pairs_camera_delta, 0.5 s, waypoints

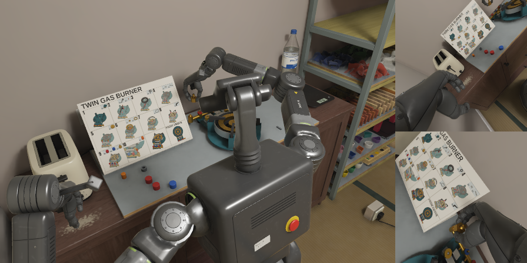R -18 -148 1316, 5 81 59, -90 -23 38, 19, tips 15 29 124, 24 62 125, 6 64 125, -11 42 56, -22 42 51. L -304 211 742, 5 81 59, 29 55 -78, 34, tips 15 -23 124, 23 -71 126, 6 -71 126, -10 -40 66, -22 -39 60. Base. Camera 847, -5 -81 -59

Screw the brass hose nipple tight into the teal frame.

R: position x=-24 y=+18 z=+81 rotation rx=+0.1 ry=+1.5 rz=+1.1 grip=-15 thumb thumb_x=+1 thumb_y=+19 thumb_z=-6 index index_x=-2 index_y=-9 index_z=-3 middle middle_x=+0 middle_y=-9 middle_z=-4 ring ring_x=+0 ring_y=+0 ring_z=+0 little little_x=+1 little_y=+0 little_z=+0 | L: position x=-1 y=+1 z=+1 thumb thumb_x=+0 thumb_y=+1 thumb_z=+0 ring ring_x=+0 ring_y=+0 ring_z=+0 little little_x=+0 little_y=+0 little_z=+0 | base forward=+0 left=+0 turn_left=+0.0
